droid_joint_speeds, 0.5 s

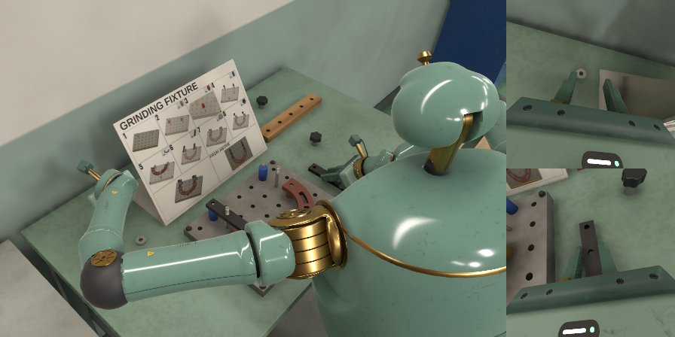R joints 91 36 -120 122 26 -65 -68, 483 -68 17, 66 37 -66, 49 -87 0, 27. L joints 57 87 -65 99 70 -39 -115, 535 542 86, 70 10 -71, 35 -91 22, 48. Torso joints 306. Base. Camera -334 489 960, 67 -26 -70, -33 -94 3

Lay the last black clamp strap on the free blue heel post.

[0.00, 0.00, 0.00, 0.00, 0.00, 0.00, 0.00, 0.99, -0.04, -0.16, -0.05, -0.30, -0.08, 0.36, -0.83, 0.57, 0.000, 0.000, 0.000, 0.000]
